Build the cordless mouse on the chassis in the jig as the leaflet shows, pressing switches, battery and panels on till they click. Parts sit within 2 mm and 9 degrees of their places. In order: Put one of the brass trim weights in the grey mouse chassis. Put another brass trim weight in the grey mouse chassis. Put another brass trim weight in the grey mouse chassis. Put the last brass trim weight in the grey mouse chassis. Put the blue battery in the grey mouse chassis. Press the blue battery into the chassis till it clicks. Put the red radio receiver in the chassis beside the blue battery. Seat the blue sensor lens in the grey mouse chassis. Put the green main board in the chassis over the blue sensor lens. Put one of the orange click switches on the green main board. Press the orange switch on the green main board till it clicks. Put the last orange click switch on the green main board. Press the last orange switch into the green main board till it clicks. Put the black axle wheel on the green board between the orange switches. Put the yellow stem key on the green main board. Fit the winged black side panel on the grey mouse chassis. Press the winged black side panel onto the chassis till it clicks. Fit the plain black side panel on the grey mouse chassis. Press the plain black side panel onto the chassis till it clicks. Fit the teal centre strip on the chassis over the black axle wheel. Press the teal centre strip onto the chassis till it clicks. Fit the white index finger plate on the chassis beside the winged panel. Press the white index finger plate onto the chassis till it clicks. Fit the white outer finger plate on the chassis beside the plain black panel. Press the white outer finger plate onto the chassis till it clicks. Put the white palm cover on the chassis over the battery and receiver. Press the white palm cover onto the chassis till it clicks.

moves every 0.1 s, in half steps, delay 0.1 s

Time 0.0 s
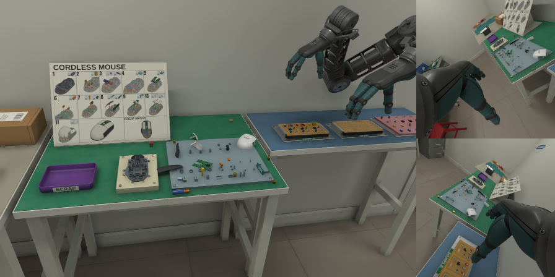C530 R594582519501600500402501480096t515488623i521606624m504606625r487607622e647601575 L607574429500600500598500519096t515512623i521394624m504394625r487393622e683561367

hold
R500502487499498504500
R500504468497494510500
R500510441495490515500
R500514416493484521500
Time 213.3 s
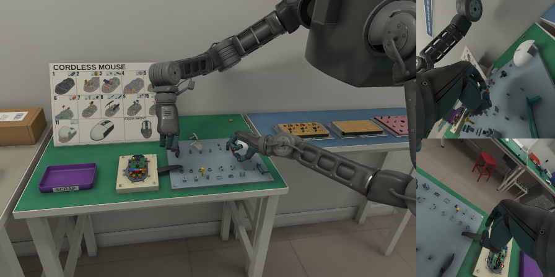C530 R478623452497598519518520404003t517534606i518560608m506544574r490540566e519573541 L526634463448583522549550429001t517466607i519444608m507456569r490459561e618591367

L512496462547466469500
L514500462544466466500r500500499
L513502464543466463500
L511504464541466462500
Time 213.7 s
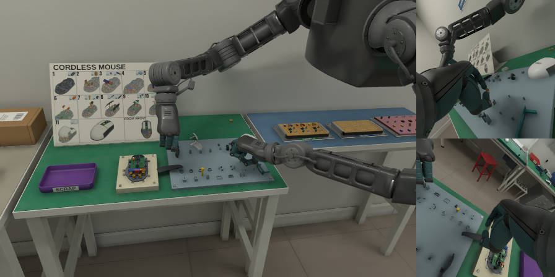C530 R478623452497598519518520404003t517534606i518560608m506544574r490540566e519573541 L530634456461584539575553460001t517466607i519444608m507456568r490459560e632589369

L511508466540468460500m500500499
L509512469538468457500
L506514473536468457500
L505516478535470454500
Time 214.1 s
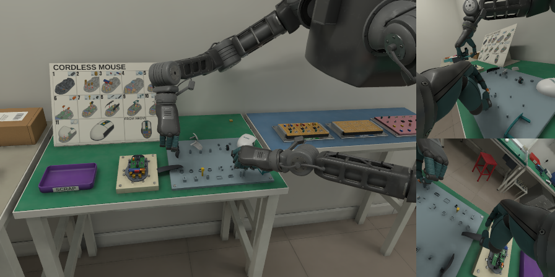C530 R478623452497598519518520404003t517534606i518560608m506544574r490540566e519573541 L532635450472581552592539489001t517466607i519444608m507456567r490459560e640587372

L503518482533472454500
L500516487527476460500
L500514494520482470500
L501508498509492484500
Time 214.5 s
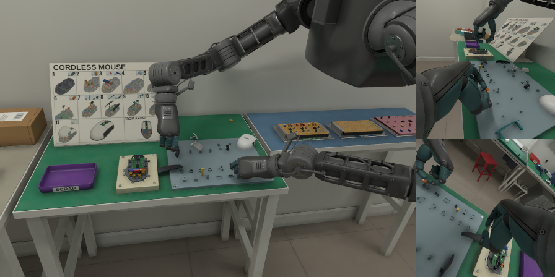C530 R478622452497598519518520404003t517534606i518560608m506544574r490540566e519573541 L533638447484573566599509514001t517466607i519444608m507456567r490459560e642588374

hold
hold
hold
hold
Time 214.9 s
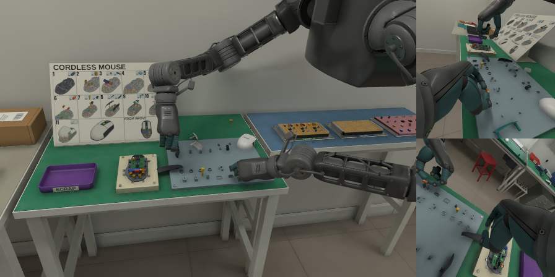C530 R478622452497598519518520404003t517534606i518560608m506544574r490540566e519573541 L533639446487571569598501518001t517466607i519444608m507456567r490459560e642588375

L501504503501494498500
L503508503500488494500
hold
L499504502
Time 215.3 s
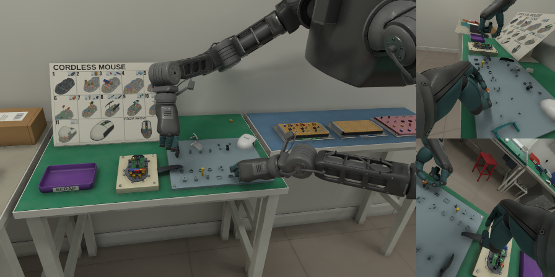C530 R478623452497598519518520404003t517534606i518560608m506544574r490540566e519573541 L534640447485572568597498523001t517466607i519444608m507456567r490459560e644589379

L499502497
hold
L502502501
hold
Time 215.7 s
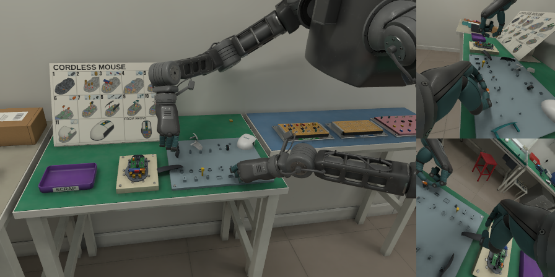C530 R478622452497598519518520404003t517534606i518560608m506544574r490540566e519573541 L534640447485572568597498523001t517466607i519444608m507456567r490459560e644590380

hold
hold
L499502502
L499504502
L500504500
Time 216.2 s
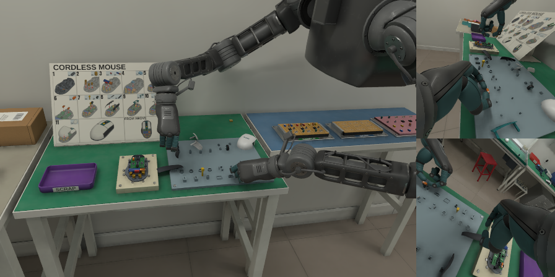C530 R478623452497598519518520404003t517534606i518560608m506544574r490540566e519573541 L534641447485572568597498523001t517466607i519444608m507456567r490459560e644590380

hold
hold
Lt500499499i500502499
Lt499500500i500500501
